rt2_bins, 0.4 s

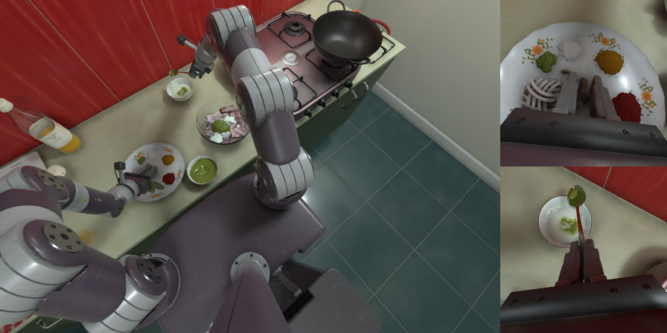R 657 -265 131, 54 23 -81, 59 -79 16, 9. L 451 96 24, 50 -58 -64, -75 -66 1, 23. Camera -12 -35 791, 28 -22 -93, -62 -79 0

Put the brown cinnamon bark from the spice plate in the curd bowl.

0 128 128 128 128 128 128 255 128 128 128 129 127 128 202
